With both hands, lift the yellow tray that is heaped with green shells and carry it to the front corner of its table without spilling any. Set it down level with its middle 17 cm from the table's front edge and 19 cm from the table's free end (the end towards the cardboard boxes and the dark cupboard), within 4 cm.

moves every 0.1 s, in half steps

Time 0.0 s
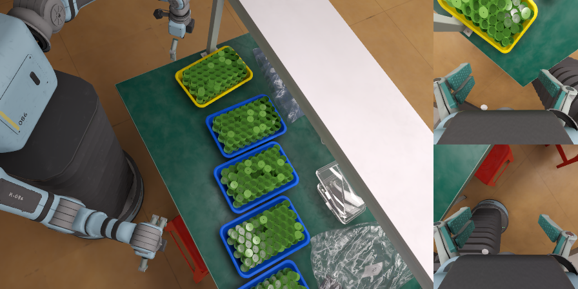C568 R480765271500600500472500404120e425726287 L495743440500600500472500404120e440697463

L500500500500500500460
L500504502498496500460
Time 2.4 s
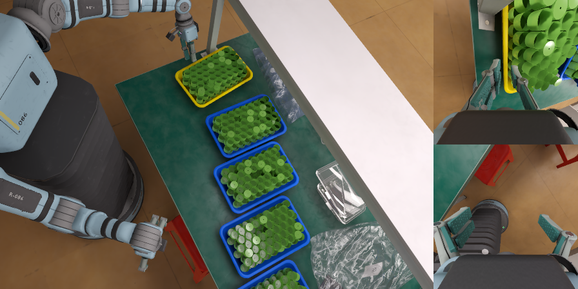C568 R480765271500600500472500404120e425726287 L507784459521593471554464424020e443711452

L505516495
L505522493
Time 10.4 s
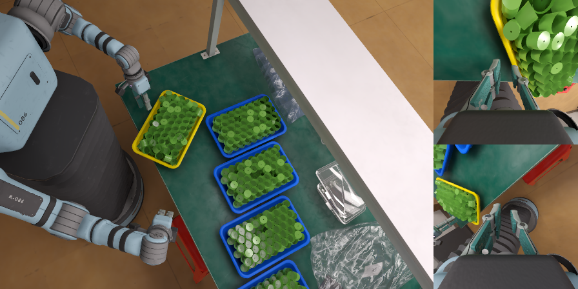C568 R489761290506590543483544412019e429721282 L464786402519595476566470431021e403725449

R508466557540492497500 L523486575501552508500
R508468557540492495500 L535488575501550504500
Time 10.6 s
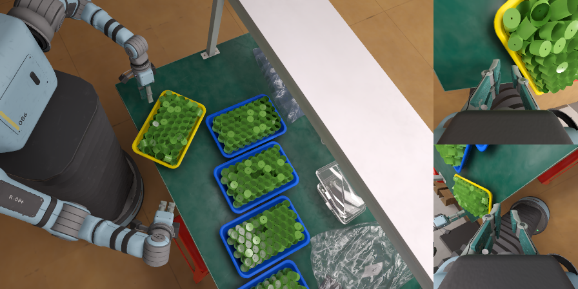C568 R490757297505581558486558420019e430720282 L467784412509596473549472417021e411717457

R508466557542492495500 L546486579498552500500
R508466556542494495500 L555488570493550495500
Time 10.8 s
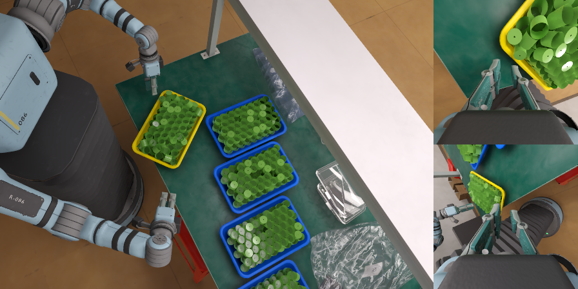C568 R490755302505574567489567427019e431719282 L470783418504596472537472411021e418711462

R506466558542494495500 L565490560488548490500
R506466556540492495500 L572496538485544484500
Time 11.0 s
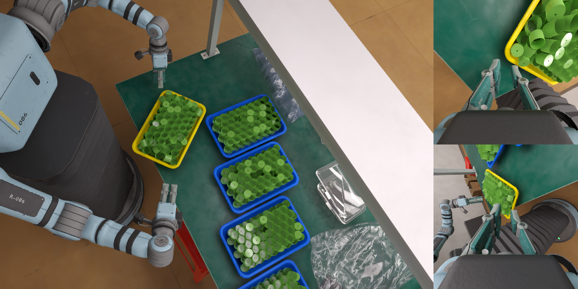C568 R491750310504560580493580440019e432718282 L478781427500594466514466407021e423710462

R508466556540492495500 L574502516480540479500
R508464556540492497500 L579508488477538475500
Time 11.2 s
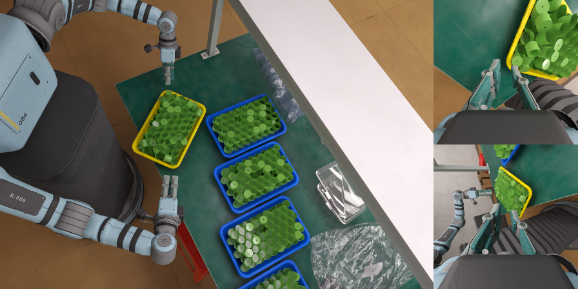C568 R492747316502549587496587451019e434717283 L486781429500591458498458409021e428713458

R505464554538492497500 L584512469476536476500
R504470546532492497500 L578512460482530479500
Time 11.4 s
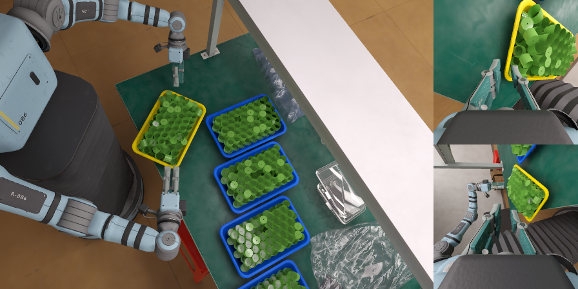C568 R493743322499536593498593464019e436715284 L495782427502586449482450416021e437718450

R503476538528494497500 L566512458489522484500
R500482526520496499500 L547510467494516489500
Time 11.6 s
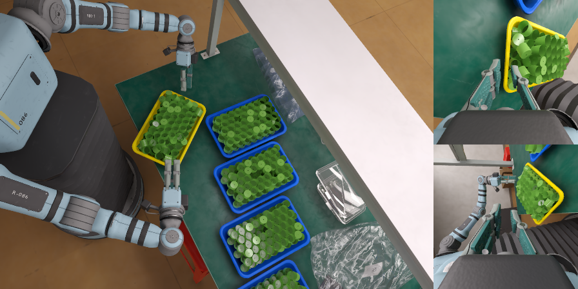C568 R493740326497526596500596474019e438713285 L503783422502582443471446421021e445719443

R501486518512498498500 L528508477499510494500
R499492508506500499500 L514506487
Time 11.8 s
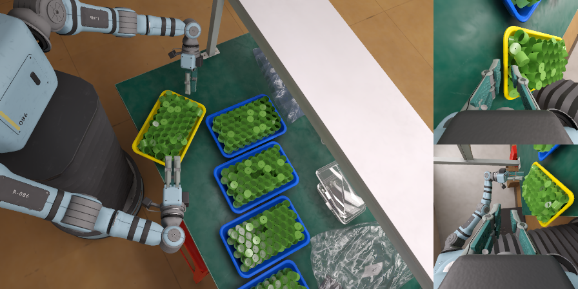C568 R494739328497522598500598478019e439712286 L506784420501581442467445423021e450719439

hold
R498500500 L502500498502500498500
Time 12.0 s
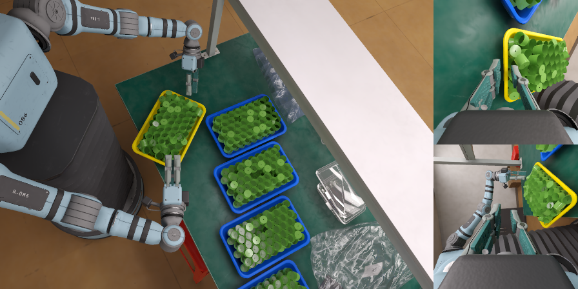C568 R493738328497521598500598479019e438712286 L507784419501582442466446423021e451719438

L500500498
hold
